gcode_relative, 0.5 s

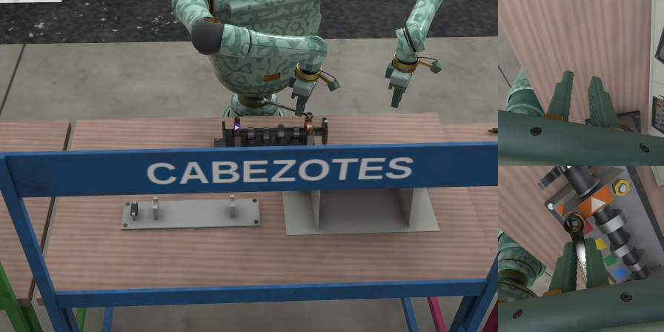R 419 -22 156, -3 -10 -99, 75 -65 4, 11. L 505 245 184, -1 -1 -100, 71 -70 0, 20. Base. Camera 1720 -679 1359, -66 25 -70, 35 94 1

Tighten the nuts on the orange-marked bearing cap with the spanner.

T1 G91 G1 X-0.8 Y-1.4 Z-2.2 A-1.2 B0.2 C0.0 S0.2
